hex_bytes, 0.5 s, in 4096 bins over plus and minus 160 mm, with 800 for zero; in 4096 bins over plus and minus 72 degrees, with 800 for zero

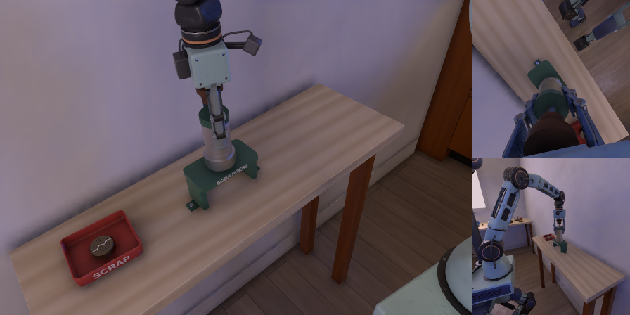R -74 435 563, 0 100 0, 29 0 -96, 53. Base. Camera 597, -5 67 74, 100 8 0

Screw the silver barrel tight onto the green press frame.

7FE7FC7F97FA80DE9DAF9800800800
